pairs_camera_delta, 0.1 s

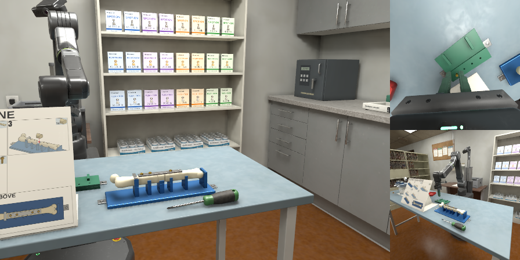R -407 101 917, 0 98 21, 98 5 -20, 19. Base. Camera 1227, 1 -98 -21

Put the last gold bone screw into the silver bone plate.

position x=-4 y=+26 z=-15 rotation rx=+0.2 ry=-11.4 rz=-1.9 | base forward=+0 left=+0 turn_left=+0.0
